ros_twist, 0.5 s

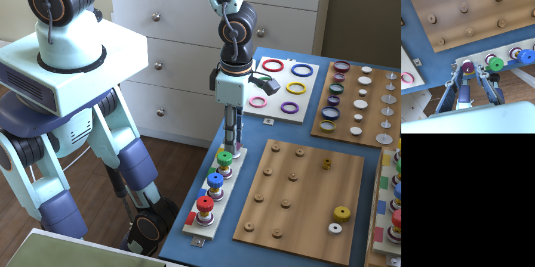R 373 132 59, 0 0 -100, 36 -93 0, 32. Base. Camera 949 -699 873, -49 61 -62, 78 63 0

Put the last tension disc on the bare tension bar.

twist: {linear: {x: 0.000, y: 0.000, z: -0.029}, angular: {x: 0.00, y: 0.00, z: 0.00}}
gripper: {position: 0.021}
cmd_vel: {linear: {x: 0.000, y: 0.000}, angular: {z: 0.000}}
